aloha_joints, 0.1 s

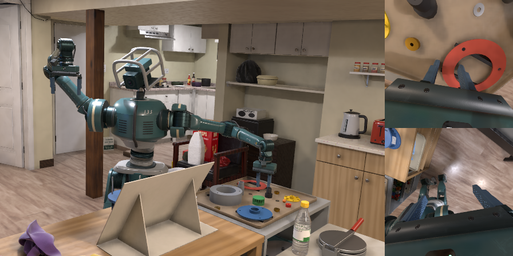R joints -1 134 41 97 -36 112 -144, 297 -292 467, 0 0 -100, 0 -100 0, 110. L joints 107 129 -109 92 -101 84 -60, 119 667 24, 1 1 -100, -43 -90 -1, 44. Torso joints 407. Base. Camera 2036 377 652, -98 -5 -18, -6 100 5
[1.873, 2.247, -1.908, 1.614, -1.764, 1.474, -1.040, 0.40, -0.019, 2.343, 0.724, 1.689, -0.634, 1.955, -2.516, 1.00, 0.407, 0.000, 0.000, 0.000]

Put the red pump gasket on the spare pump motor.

[1.872, 2.246, -1.908, 1.614, -1.764, 1.474, -1.040, 0.19, -0.019, 2.343, 0.724, 1.689, -0.634, 1.955, -2.516, 1.00, 0.407, 0.000, 0.000, 0.000]
